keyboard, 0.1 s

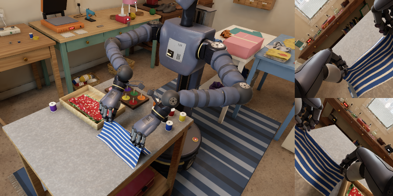R -118 658 717, -7 99 -13, -47 -15 -87, 0, tips 15 43 122, 20 57 126, 4 56 125, -12 50 122, -27 52 110. L 8 656 591, -12 99 -8, 81 14 57, 0, tips 16 -45 122, 21 -58 125, 4 -56 124, -13 -52 122, -27 -53 109. Base. Camera 1525, 4 59 81, 100 -7 0

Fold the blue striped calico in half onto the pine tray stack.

R> r9 w2 L> d1 r9 w2
